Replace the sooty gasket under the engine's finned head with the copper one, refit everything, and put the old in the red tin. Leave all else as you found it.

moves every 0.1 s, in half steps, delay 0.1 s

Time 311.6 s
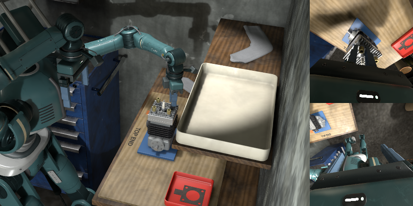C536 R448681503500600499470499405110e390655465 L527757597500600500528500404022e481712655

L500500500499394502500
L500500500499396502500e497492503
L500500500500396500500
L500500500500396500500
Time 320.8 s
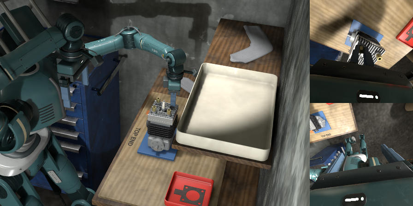C536 R448681503500600499470499405110e390655465 L527757597499600500484500401014e481712655

L500500500499598498500
L501500502499560498500
L501500502500522500500
L501500502500504500500
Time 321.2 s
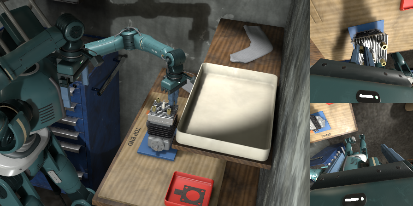C536 R448681503500600499470499405110e390655465 L527757597500600500434500425014e481713655

hold
L501500502500492500510
L501500502500458500508e497492503
L500500500500422500500
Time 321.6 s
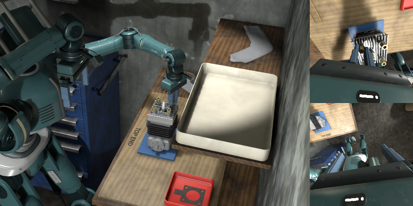C536 R448681503500600499470499405110e390655465 L527757597500600500438500422021e481713655

L499500498500406500500
L500500500499402502500
L500500500498402501500
L500500500500402500500
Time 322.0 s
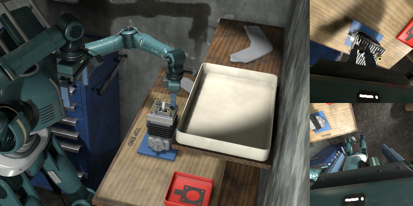C536 R448681503500600499470499405110e390655465 L527757597500600500504500400022e481712655

L498500501501404502500e500494500
L500500500499402502500
L500500500498400501500
L500502500500416500478
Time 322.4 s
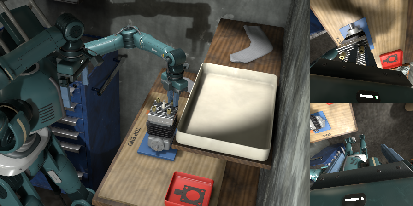C536 R448681503500600499470499405110e390654465 L527757597499600500570500428022e481712655

L500500500500484500500
L500500500500558500500
L500500500499592498500e500498500
L500500500499598498500
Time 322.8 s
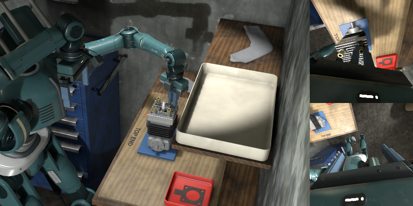C536 R448681503500600499470499405110e390654465 L527757597500600500566500425013e481712655

L500500500499598498500
L500500500501596498500
L500500500501598498500
L500500500499598498500
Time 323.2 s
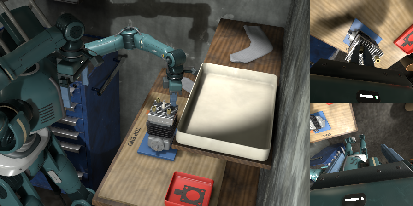C536 R448681503500600499470499405110e390654465 L527757597500600500499500400013e481712655

L500500500499598498500e500496500
L500500500499586498510
L501500502499522498509
L501500502500450500500
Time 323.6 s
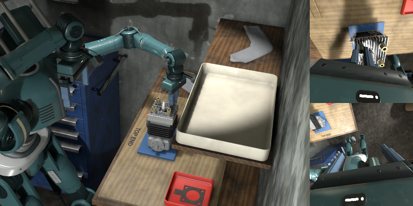C536 R448681503500600499470499405110e390654465 L527757597500600500440500420019e481712655

L500500500500418500500
L499500498500412500500
L500500500498412501500
L500500500498412501500
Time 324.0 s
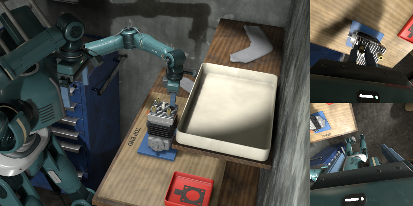C536 R448681503500600499470499405110e390654465 L527757597500600501495501400022e481712655

L500500500500412500500e497492503
L500500500500424500478
L500498500500486500500
L500500500500552500500
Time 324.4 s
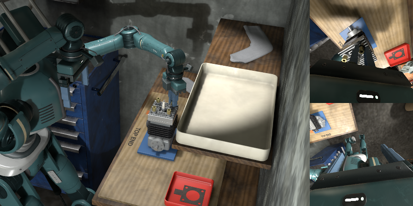C536 R448681503500600499470499405110e390655465 L527757597500600500549500413014e481712655

L500500500500582500500
L500500500500588500500
L500500500499588498500
L500500500499588498500
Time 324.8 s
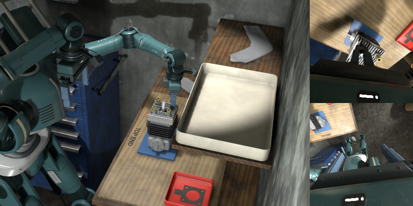C536 R448681503500600499470499405110e390655465 L527757597500600500491500400013e481712655

L500500500500588500500
L500500500500574500510e500496500
L500500500500508500509
L500500500500436500500
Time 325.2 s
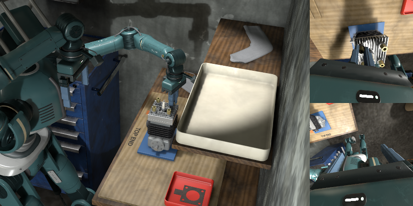C536 R448681503500600499470499405110e390654465 L527757597500600500441500420020e481713655

L500500500500400500500
L500498500498394501500
L498500501498394501500
L498500501499396502500e497492503
